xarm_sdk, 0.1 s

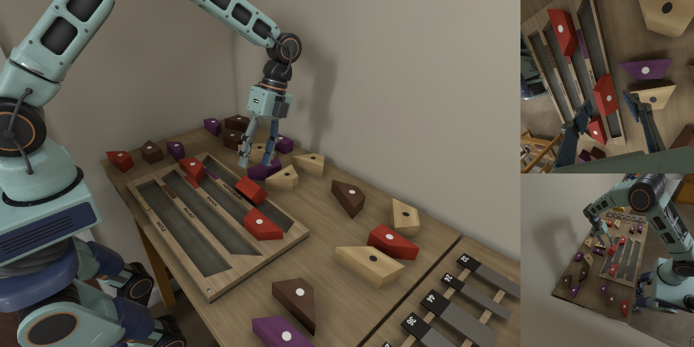R 480 -153 110, -34 -2 -94, 94 3 -34, 70. Base. Camera 75 -695 537, 50 65 -57, 78 -62 -3
arm.set_servo_cartesian([479.8, -153.2, 110.4, -159.8, 0.4, 92.0])
arm.set_gripper_position(431)
base.move(0.0, 0.0, 0.0)

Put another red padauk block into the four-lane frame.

arm.set_servo_cartesian([468.2, -176.6, 97.7, -152.3, 0.4, 91.1])
base.move(-0.2, 0.1, 0.0)
